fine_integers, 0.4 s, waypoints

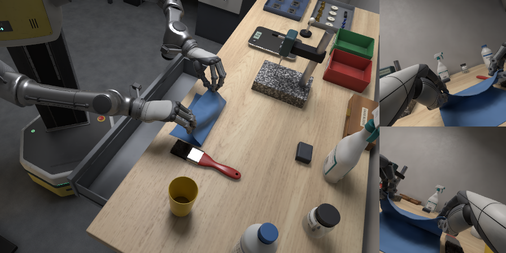R 631 474 966, 27 71 -65, 49 48 73, 0, tips 18 48 132, 26 60 135, 6 61 134, -11 55 131. L 503 597 971, 65 11 -75, -58 -57 -59, 0, tips 18 -47 132, 25 -60 136, 6 -62 133, -11 -60 130. Camera 1122 248 1618, -57 27 -78, 32 94 9
63095,47432,96614,9065,26830,12983,0,1841,4847,13179,2567,6019,13538,608,6077,13421,-1101,5476,13069,50307,59692,97093,-23334,11570,-7959,0,1819,-4733,13215,2466,-5961,13553,619,-6230,13340,-1118,-6018,13029

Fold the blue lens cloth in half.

62102,46378,94183,9511,27414,12189,0,1840,5846,12787,2366,5139,13223,605,5851,13325,-1104,5543,13069,49011,58314,94209,-23352,11581,-7966,0,1813,-5688,12804,2268,-4902,13135,620,-6217,13332,-1120,-6095,13099
